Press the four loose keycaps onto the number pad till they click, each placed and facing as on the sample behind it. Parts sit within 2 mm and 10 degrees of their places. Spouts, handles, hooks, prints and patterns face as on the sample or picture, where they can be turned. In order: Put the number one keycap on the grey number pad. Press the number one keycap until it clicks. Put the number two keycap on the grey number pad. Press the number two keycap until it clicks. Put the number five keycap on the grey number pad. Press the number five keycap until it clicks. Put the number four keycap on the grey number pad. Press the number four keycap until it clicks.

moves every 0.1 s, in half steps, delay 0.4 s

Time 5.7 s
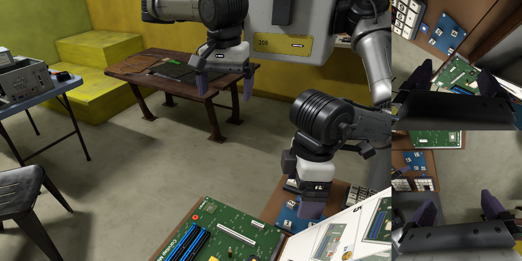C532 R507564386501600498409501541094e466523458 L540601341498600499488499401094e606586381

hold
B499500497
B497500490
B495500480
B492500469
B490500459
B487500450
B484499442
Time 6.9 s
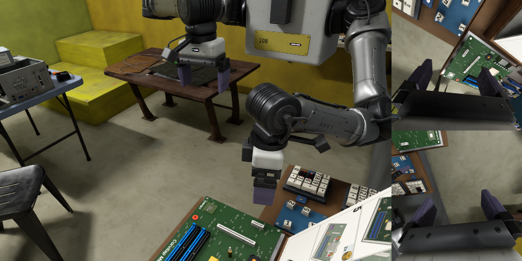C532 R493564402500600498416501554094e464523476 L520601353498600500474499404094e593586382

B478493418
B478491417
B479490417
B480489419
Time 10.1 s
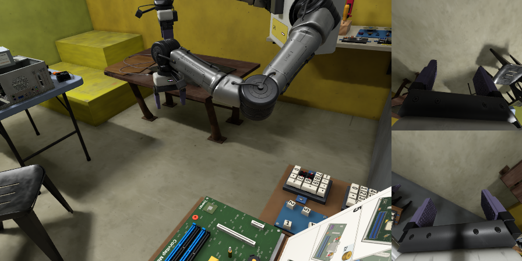C532 R462564525499600498481501598094e497523600 L467603453495600494404493472072e532581414

L582506425490522500500
L582506425490522500500
L583506426491522499500
L584504425490522498500
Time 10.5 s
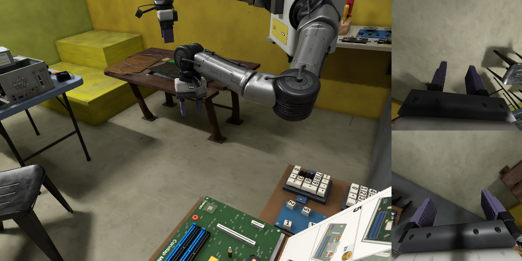C532 R462564525499600499481501598094e497523600 L485604438494599488401492488036e550572396

L583504426490522498500
L583504426490522498500
L583506426490520498500
L583506426490520498500
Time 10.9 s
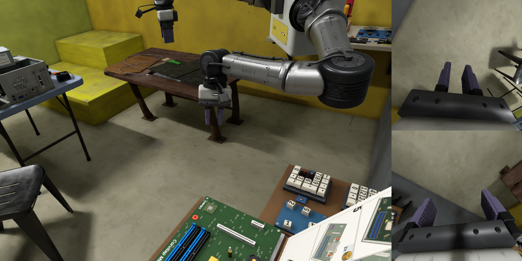C532 R462564525499600499481501598094e497523600 L503605422491598483400492505026e572559385

L583506426491522496500
L582504425491522496500
L583504426490520498500
L582504428490520498500
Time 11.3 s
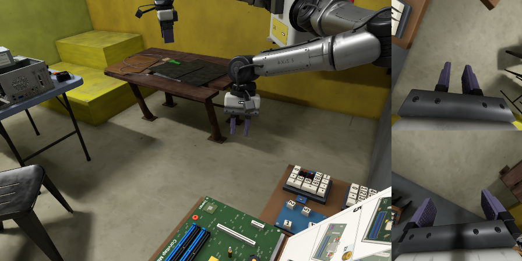C532 R462564525499600498481501598094e497523600 L521606407489597476402495521026e592537382

L575504435491520496500
L562504443491516496500
L546504459492510497500
L529502476497506498500
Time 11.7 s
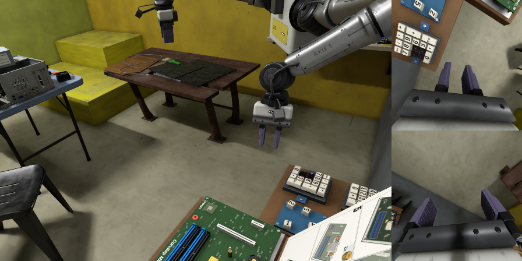C532 R462564525499600499481501598094e497523600 L538608391487595471407499536026e605515387

L512500489498504499500
hold
hold
hold
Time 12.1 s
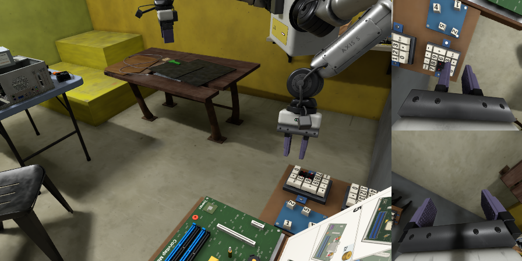C532 R462564525499600499481501598094e497523600 L550608381486593467411503546026e612505392

hold
L495504489
L490508476
L482514456503500500500
L473520437508500496500
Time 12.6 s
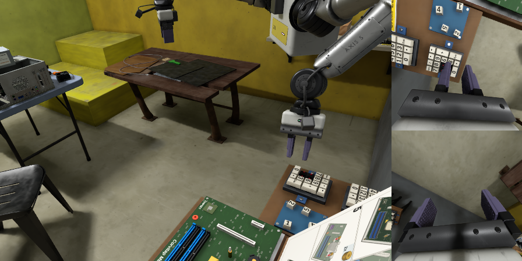C532 R462564525499600499481501598094e497523599 L551608380486593467412504547026e612504393

L469526419516500491500e461532480
L464528412524500490500e461550475
L463528413531500487500e466570472
L469530422535500485500
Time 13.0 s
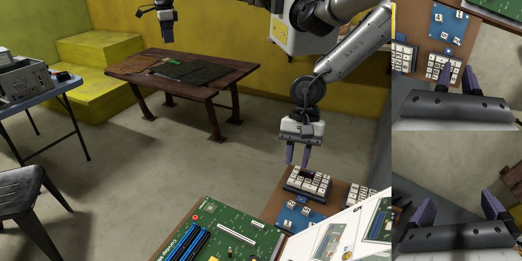C532 R462564525499600499481501598094e497523599 L549611373487594468412504547026e610506392

L474526443531500487500
L482522463520500492500
L492516480511500495500
L499512492
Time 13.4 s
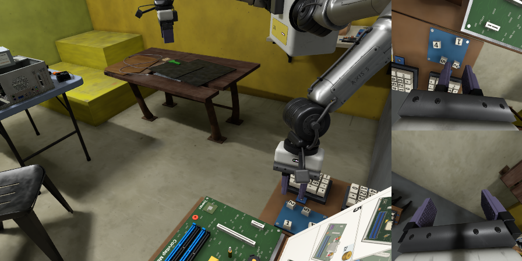C532 R462564525499600499481501598094e497523599 L542617355495599486412502547026e602516387

hold
hold
hold
L500514500
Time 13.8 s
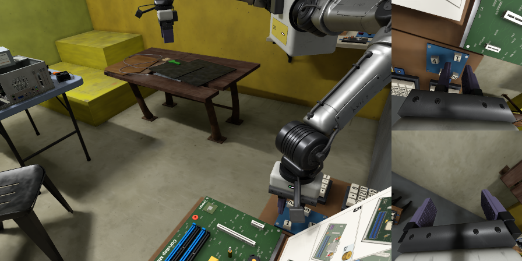C532 R462564525499600499481501598094e497523599 L539621348500600500412500547026e597529383

L500528500
L499536502
L500534500
L500528500
L500518500
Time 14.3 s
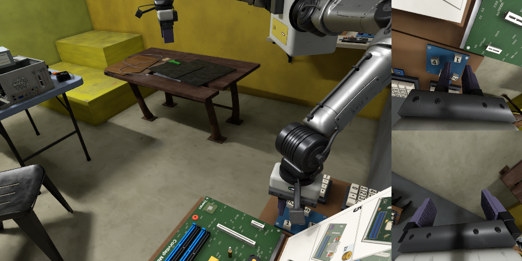C532 R462564525499600499481501598094e497523599 L539622348500600500412500547026e596530383

hold
hold
hold
L500500500500500500488
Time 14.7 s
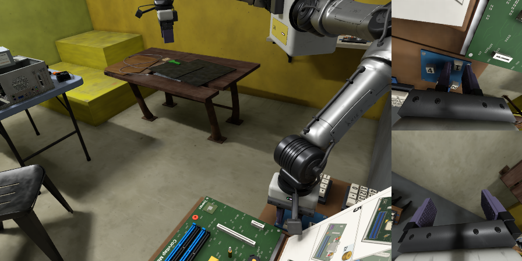C532 R462564525499600499481501598094e497523599 L538629348500600500412500547026e594534382

hold
hold
hold
hold
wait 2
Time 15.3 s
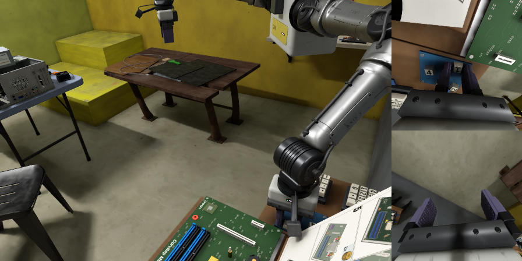C532 R462564525499600499481501598094e497523599 L539630348500600500412500547026e594535382

hold
L500490500
L502480501
L503464502500504500500
L504454508500510500500
L512462518500524500500
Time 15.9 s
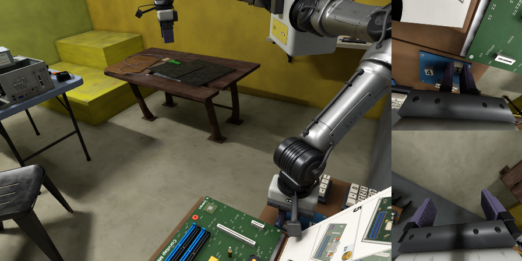C532 R462564525499600499481501598094e497523599 L539630348500600500412500547016e594535382

L518476530500540500500
L527490541500556500500
L533496550500566500500
L537500552501570498500
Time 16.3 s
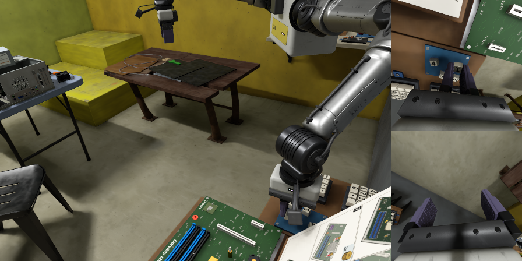C532 R462564525499600499481501598094e497523599 L539622349500600499415500552016e596530383

L535500554501572498500
L535500554502572501500
L535500554502572501500
L537502552501572498500
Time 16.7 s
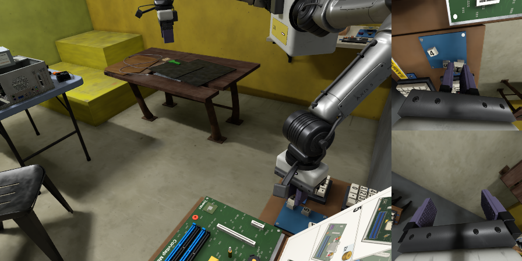C532 R462564525499600499481501598094e497523599 L545620358500600499443501582016e601522385

L535502554501572498500
L535500554500572500500
L535500551500568500500
L529506542500556500500
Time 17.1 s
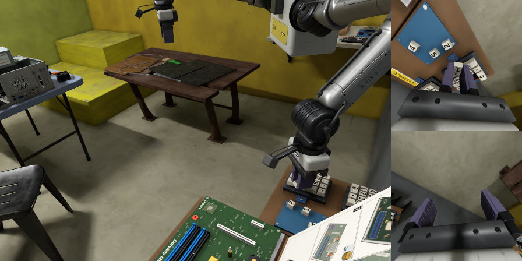C532 R462564525499600499481501598094e497523599 L553620370500600500492500600016e606516387

L521512532500544500500
L512512518500528500500
L506508509501512498500
L502504504
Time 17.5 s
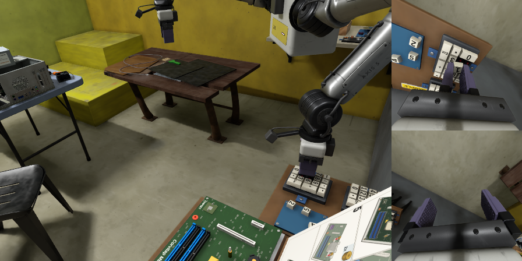C532 R462564525499600499481501598094e497523599 L560620381500600500542500591016e610510390

L500502500500500500500
hold
L500500500
L500500500
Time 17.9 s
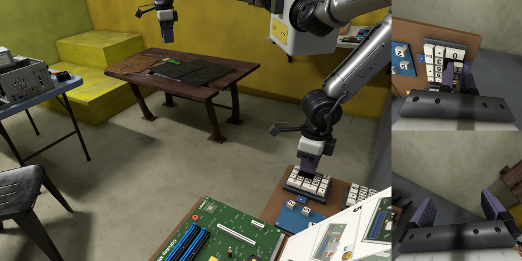C532 R462564525499600499481501598094e497523599 L562623384500600500557500582016e610510390

L500506500
L501512498
L500512500
L500510500
L500508500
L500506500
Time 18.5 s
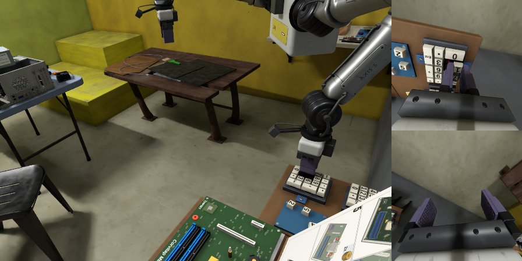C532 R462564525499600499481501598094e497523599 L562624384500600500557500582016e609510390

hold
hold
L500500500
hold
